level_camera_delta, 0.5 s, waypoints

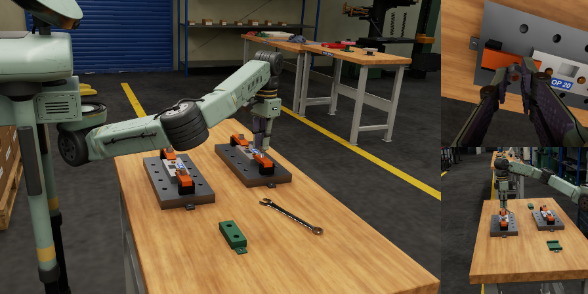R 143 426 1174, 0 100 0, -56 0 83, 16. Base. Camera 540, 1 35 94, 100 -3 0

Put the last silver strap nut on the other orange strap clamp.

R501502501500499500484 B500500500
